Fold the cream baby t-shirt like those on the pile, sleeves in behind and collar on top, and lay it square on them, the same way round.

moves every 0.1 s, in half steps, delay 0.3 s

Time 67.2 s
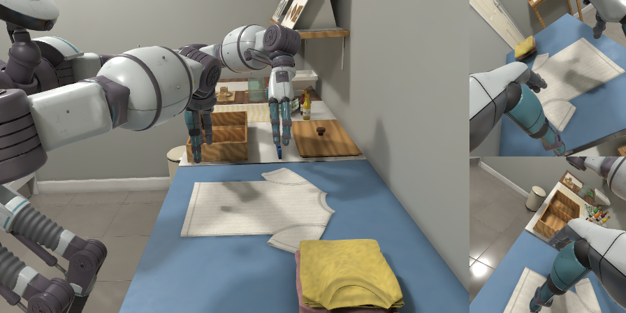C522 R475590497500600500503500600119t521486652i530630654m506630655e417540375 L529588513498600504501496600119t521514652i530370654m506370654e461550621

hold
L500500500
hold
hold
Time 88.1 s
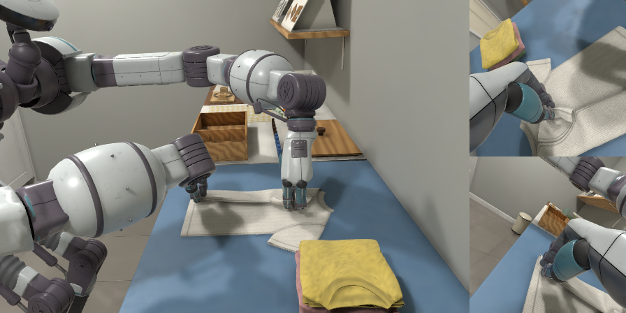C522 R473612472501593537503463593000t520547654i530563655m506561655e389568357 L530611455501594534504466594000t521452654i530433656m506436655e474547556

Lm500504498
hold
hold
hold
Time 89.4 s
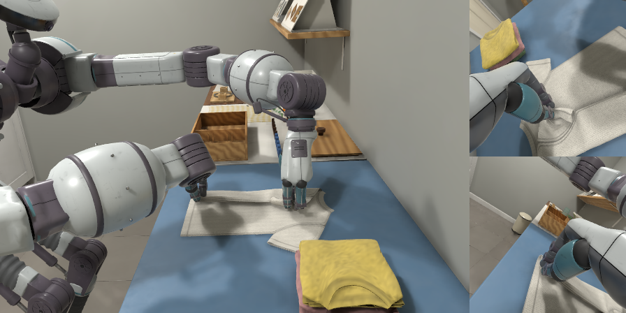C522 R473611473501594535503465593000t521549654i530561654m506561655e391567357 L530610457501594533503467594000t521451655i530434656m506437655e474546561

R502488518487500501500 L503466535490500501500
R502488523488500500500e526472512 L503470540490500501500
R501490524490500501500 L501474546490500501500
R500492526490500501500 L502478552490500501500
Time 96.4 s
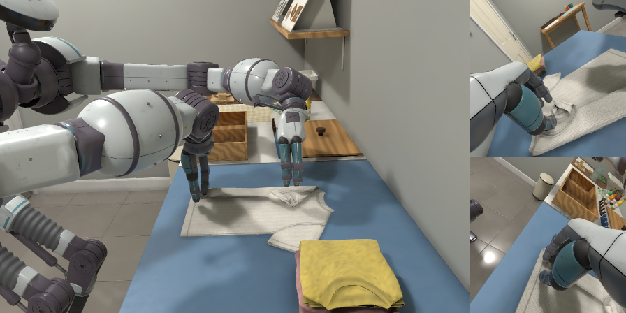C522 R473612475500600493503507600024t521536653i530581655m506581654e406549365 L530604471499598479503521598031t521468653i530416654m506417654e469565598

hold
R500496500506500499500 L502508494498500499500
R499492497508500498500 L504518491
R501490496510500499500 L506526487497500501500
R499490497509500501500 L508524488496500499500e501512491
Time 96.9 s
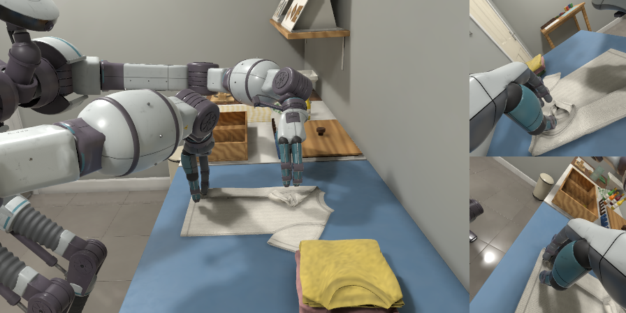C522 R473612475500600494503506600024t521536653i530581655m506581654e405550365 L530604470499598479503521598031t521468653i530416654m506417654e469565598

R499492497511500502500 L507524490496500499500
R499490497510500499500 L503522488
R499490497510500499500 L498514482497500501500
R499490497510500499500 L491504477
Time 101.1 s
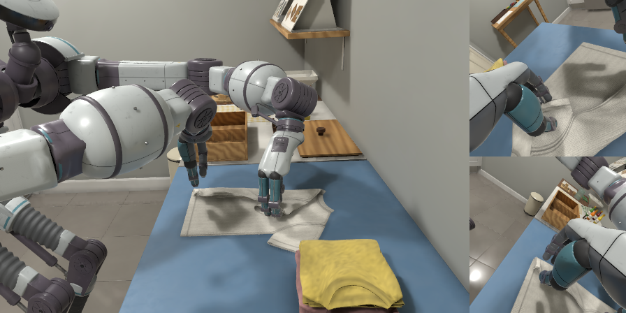C522 R473600474501599510503490599024t521536653i530581655m506581654e399551361 L520613454502600506534493594037t521471653i530413655m506413655e474558570

L497500491t500496500i500505500m500505500
L497500491t500496500i500505500m500505500
L497500491t500495500i500505500m500505500
L497500493t500495500i500505500m500505500
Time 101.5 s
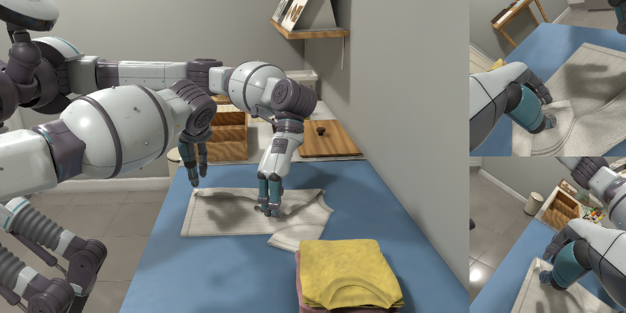C522 R473600474501599510503490599024t521536653i530581655m506581654e399551361 L519613453502600506534493594025t521464653i530419655m506419655e474558569

L498500496t500495500i500505500m500505500
Lt500495500i500505500m500505500
Lt500495500i500505500m500505500
Lt500495500i500505500m500506500
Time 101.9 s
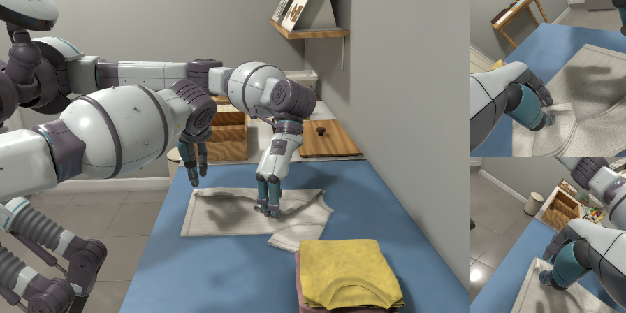C522 R473600474501599510503490599024t521536653i530581655m506581654e399551361 L518613451502600506534493594013t521459653i530425655m506425655e474558568

Lt500495500i500506500m500506500
Lt500495500i500506500m500506500
Lt500495500i500506500m500506500
Lt500493500i500507499m500505500
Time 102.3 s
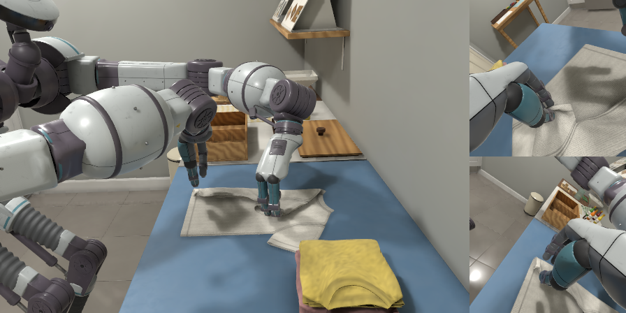C522 R473600474501599510503490599024t521536653i530581655m506581654e399551361 L518613451503600506534493594001t522453654i530431655m506432655e474558568

Lt500493498i500506498m500502499
Lt501487496i499509497m501504498
Lt501484495i499512496m501506497
hold
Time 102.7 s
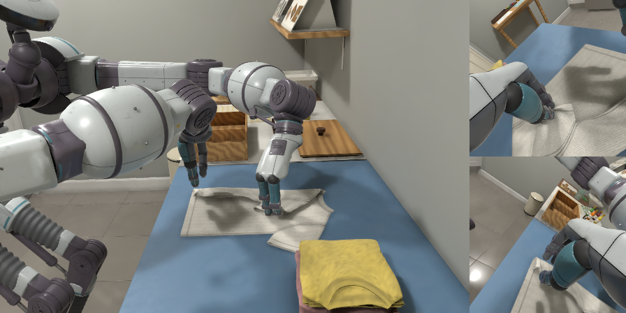C522 R473600474501599510503490599024t521536653i530581655m506581654e399551361 L518613451502600506534493594000t521452655i530434656m505437656e474558568

hold
L508482513500498500500
L514462526500496500500
L519448534500494500500e502472523
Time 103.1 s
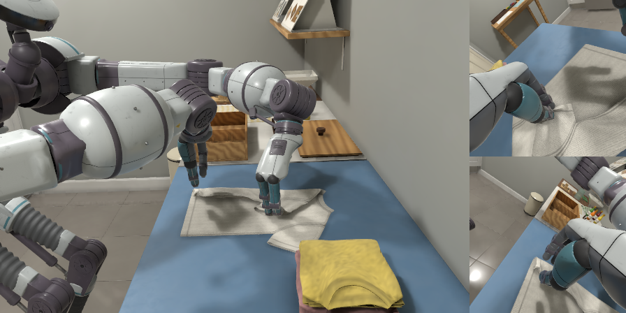C522 R473600474501599510503490599024t521536653i530581655m506581654e399551361 L518613451502600506534493594000t521452655i530435656m506438655e474558568

L518450535e500468526
L521454545499494502500
L523460553496492502500
L526460560496490502500
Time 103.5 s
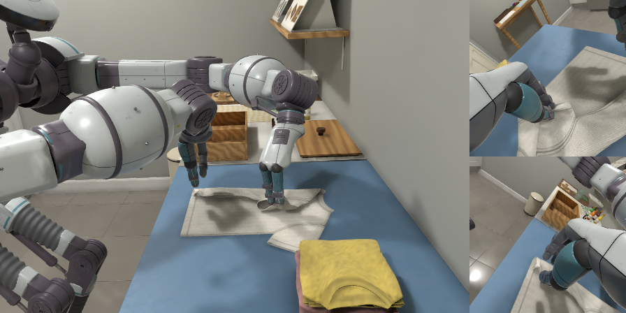C522 R473600474501599510503490599024t521536653i530581655m506581654e399551361 L521605456502600506531493595000t521452655i530435656m506438655e474554572

L525462561496490502500
L518470552497492501500e492486549
L509482541497496501500e493490541
L505488537497496501500e493496536
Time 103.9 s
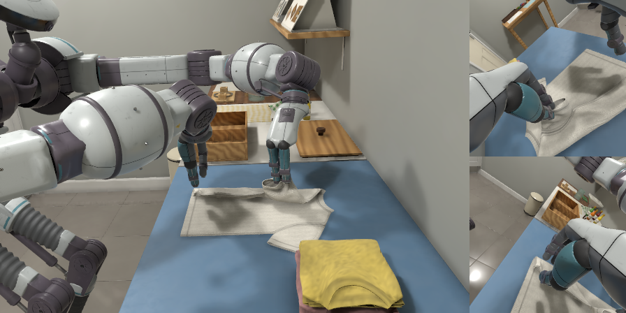C522 R473600474501599510503490599024t521536653i530581655m506581654e399552361 L526597467501600504526496596000t521452655i530435656m506438655e473551583

L507490538496496502500e494500534
L508490539
L508490536497498501500
L505492522
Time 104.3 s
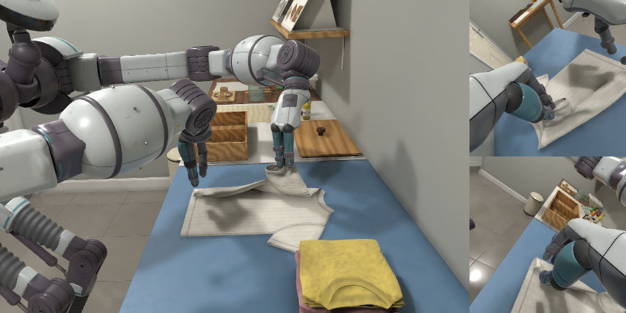C522 R473600474501599510503490599024t521536653i530581655m506581654e399551361 L528593475501600502522498598000t521452655i530435656m506438655e472550591

hold
hold
hold
hold
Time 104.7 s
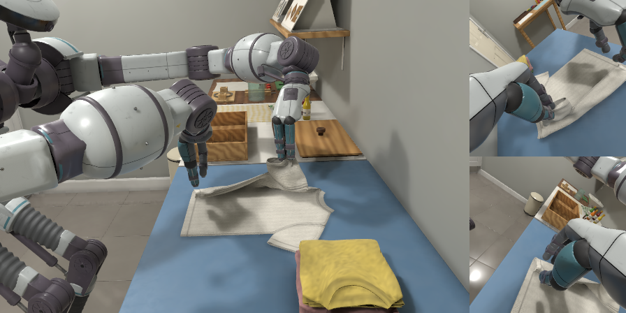C522 R473600474501599510503490599024t521536653i530581655m506581654e399552361 L529591482500600500521500598000t521452655i530435656m506438655e471550595

hold
L502502508499500502500
L506504516497500501500
L511508524494500501500
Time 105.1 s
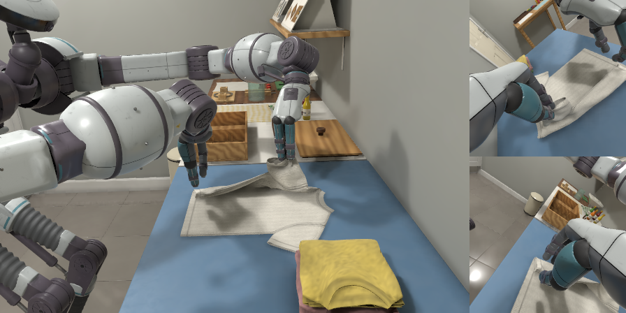C522 R473600474501599510503490599024t521536653i530581655m506581654e399552361 L529591481500600500521500598000t521452655i530435656m506438655e471550595

L513510528494500501500
L514512530494498501500
L514508530494498501500
L510506525494500501500e492508519
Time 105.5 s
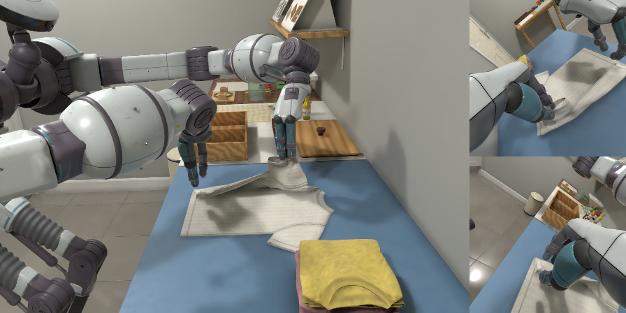C522 R473600474501599510503490599024t521536653i530581655m506581654e399552361 L530592485500600498521503598000t521452655i530435656m506438655e470553598

L509506520e494502513
L507504512
L502504504
hold
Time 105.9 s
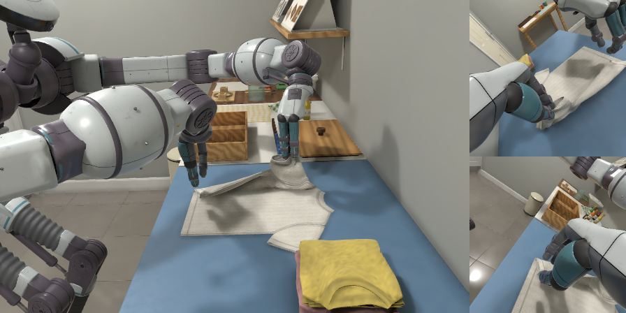C522 R473600474501599510503490599024t521536653i530581655m506581654e399551361 L533594490499600494521506598000t521452655i530435656m506438655e469554602

hold
hold
L498500496
L492500476503504499500
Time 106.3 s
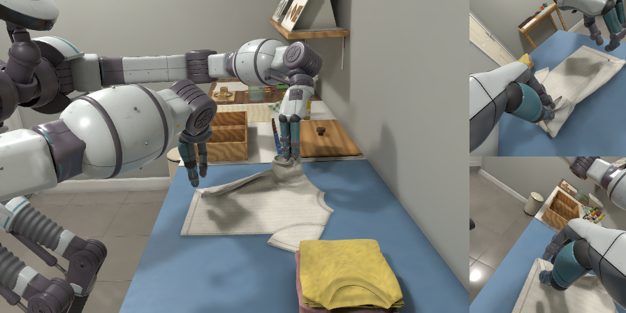C522 R473600474501599510503490599024t521536653i530581655m506581654e399551361 L533594491499600494521506598000t521452655i530435656m506438655e469555602

L488500452506510499500
L484500437508512498500
L484502437511512498500e514484438
L485508445509512497500e514482442
L490514453509512497500
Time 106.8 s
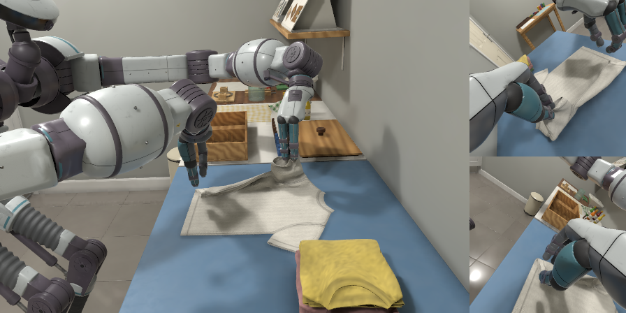C522 R473600474501599510503490599024t521536653i530581655m506581654e399551361 L532594485499600496525504597000t521452655i530435656m506438655e471554594

L491522459509512497500
L492522457508512495500
L492522457508512495500
L491522459510512495500
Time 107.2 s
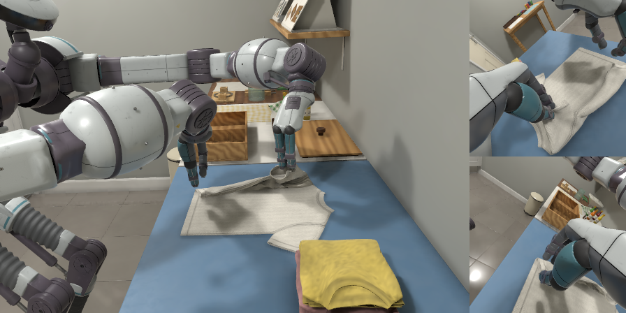C522 R473600474501599510503490599024t521536653i530581655m506581654e399551361 L529597475501600503533496594000t521452655i530435656m506438655e473552583

L492526461510510495500
L493530462508510495500e502496453
L495532463508510495500
L495530463508510495500
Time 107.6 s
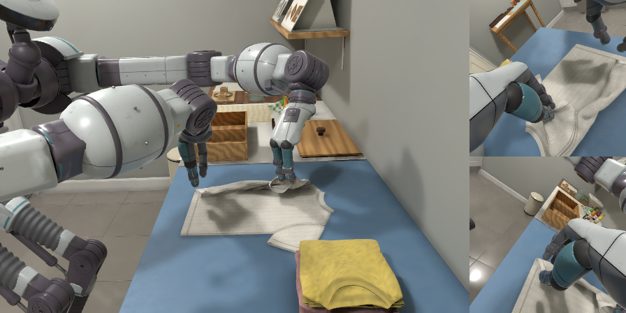C522 R473600474501599510503490599024t521536653i530581655m506581654e399551361 L528601466504599510541489591000t521452655i530435656m506438655e474552572

L494528472508506495500
L496524483507504497500
L499520490505502496500
L499520490504502498500
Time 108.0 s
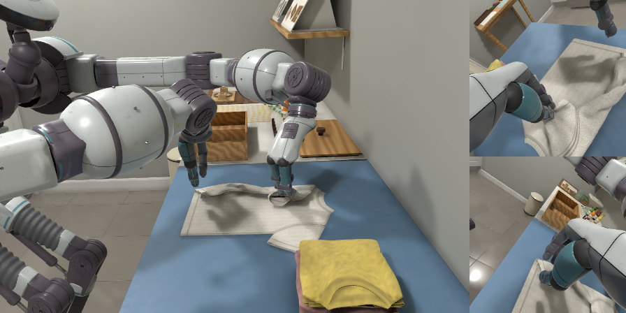C522 R473600474501599510503490599024t521536653i530581655m506581654e399551361 L527608459508599515546483587000t521452655i530435656m506438655e474553562

hold
L499504497
hold
hold
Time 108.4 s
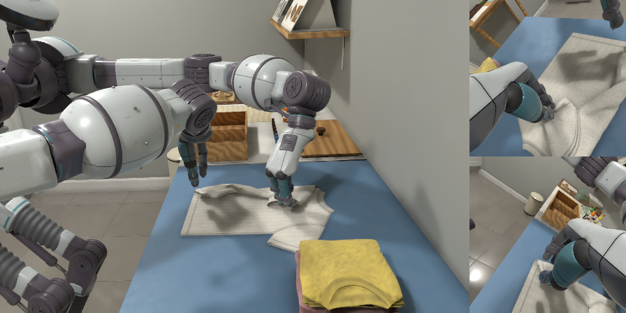C522 R473600474501599510503490599024t521536653i530581655m506581654e399551361 L526612457510598518547479586000t521452655i530435656m506438655e474554559

R509510501488500500500
R518520502477500502500
R524526504470500502500
R524526504468500501500e550464537
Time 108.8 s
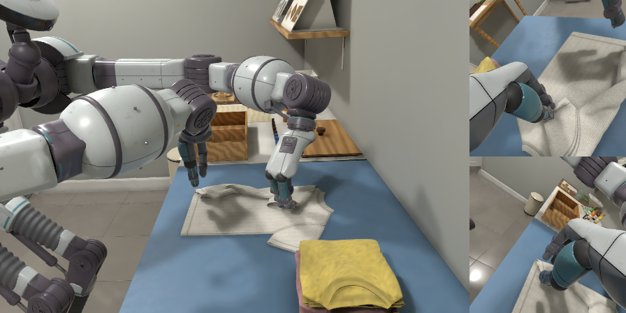C522 R474601474501600508503492600024t521536653i530581655m506581654e400551361 L526612457510598518547479586000t521452655i530435656m506438655e474554559

R522526503469500499500
R519522503472500499500
R512522503481500500500
R504520501
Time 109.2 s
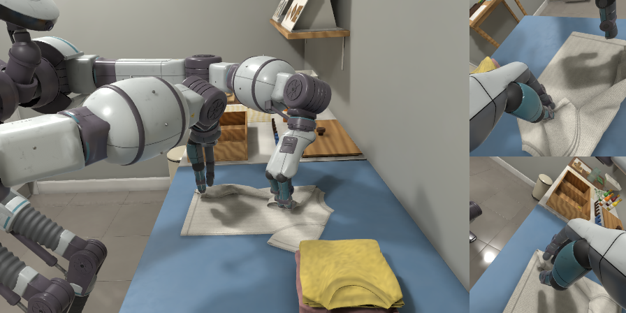C522 R478606474499599487503513599024t521536653i530581655m506581654e410545368 L526612457510598518547479586000t521452655i530435656m506438655e474554559

R498520499
R494518498
R489512498 L500500500
R486504496
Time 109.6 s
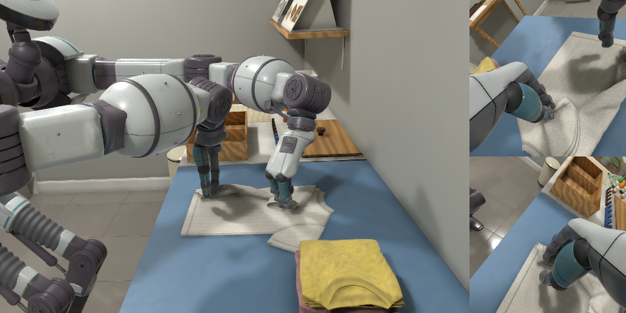C522 R480611474499598479503521598024t521536653i530581655m506581654e414544372 L526612457510598518547479586000t521452655i530435656m506438655e474554559

R484500495
R482498495
R482500495
R484500495e488492490
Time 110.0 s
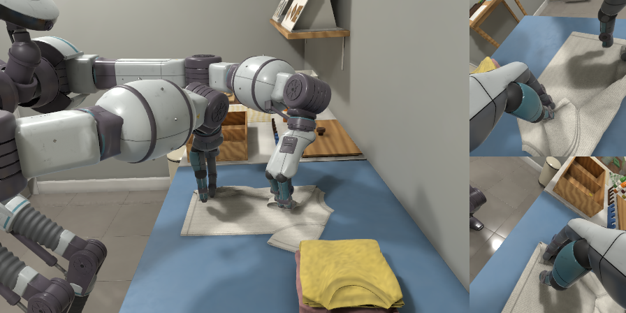C522 R477612473499598479503521598024t521536653i530581655m506581654e412545370 L526612457510598518547479586000t521452655i530435656m506438655e474554559

R491500496
hold
hold
hold
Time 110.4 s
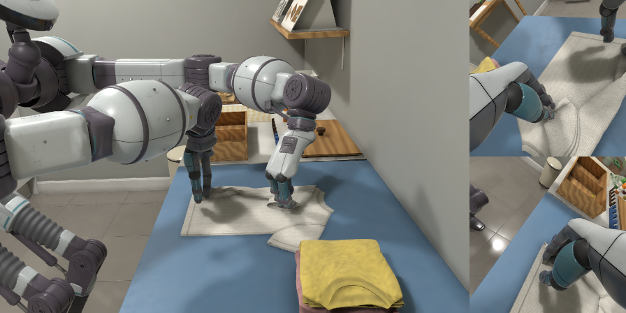C522 R474612472500598479503521598024t521536653i530581655m506581654e410544368 L526612457510598518547479586000t521452655i530435656m506438655e474554559

R496500499 L502492504
R488500500 L503484507
R487500498 L503478509
R487500498 L503480509
L505482508
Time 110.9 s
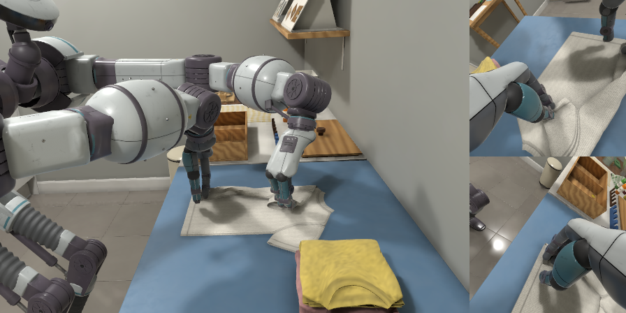C522 R473612472499598479503521598024t521536653i530581655m506581654e409544368 L527610457510598518547479586000t521452655i530435656m506438655e474553560

L504486505
L502488504
L502488504
L503486502e500486500
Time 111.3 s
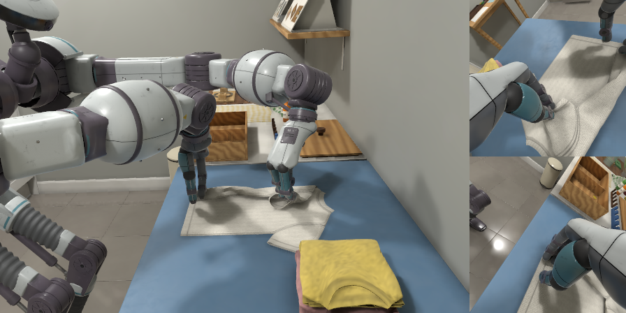C522 R471612472500598479503521598024t521536653i530581655m506581654e408545367 L527606459510598518547479586000t521452655i530435656m506438655e474552560

L503488502
L503492502
hold
hold
